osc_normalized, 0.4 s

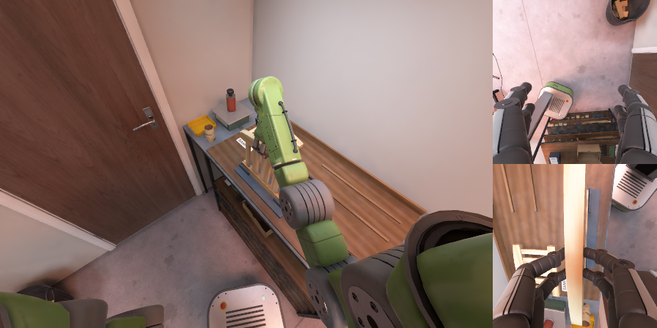R 573 -169 282, 7 -15 -99, -51 85 -16, 17, tips 19 -15 146, 18 18 145, -18 18 145, -18 -16 145. L 27 646 206, 0 0 -100, 92 39 -1, 126, tips 18 74 147, 18 -74 147, -18 -74 147, -18 74 147. Base. Camera 107 -9 798, 62 -10 -78, -15 -99 0

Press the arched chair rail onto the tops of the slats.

[-0.002, 0.004, -0.042, 0.000, 0.000, 0.000, 0.95, 0.000, 0.000, 0.000, 0.000, 0.000, 0.000, 0.000, 0.000, 0.000, 0.000, 0.000, 0.000, 0.000, 0.000, 0.000, 0.000, 0.000, 0.000, -1.00, 0.000, 0.000, 0.000, 0.000, 0.000, 0.000, 0.000, 0.000, 0.000, 0.000, 0.000, 0.000, 0.000, 0.000, 0.000]
